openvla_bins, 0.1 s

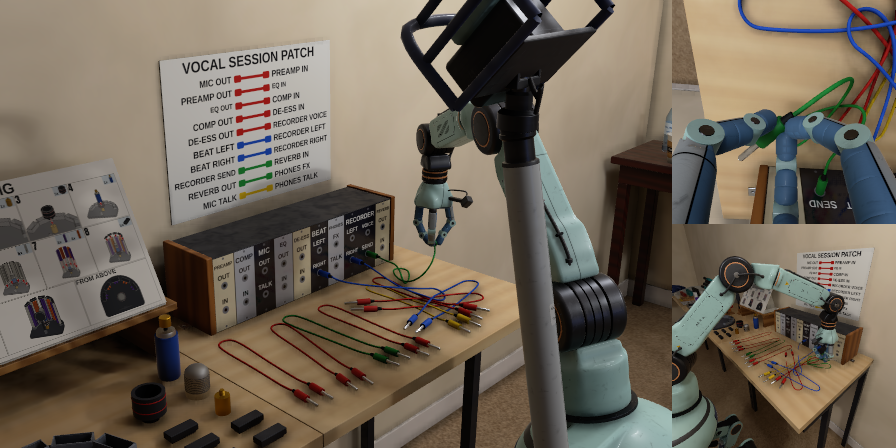R 233 40 1922, 1 95 32, -94 12 -33, 5, tips 0 -15 146, 6 6 143, -6 6 144. Base. Camera 782, 0 -94 -33

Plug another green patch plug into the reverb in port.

118 131 135 128 99 117 39 128 128 128 128 128 128 128 128 128 128 128 128
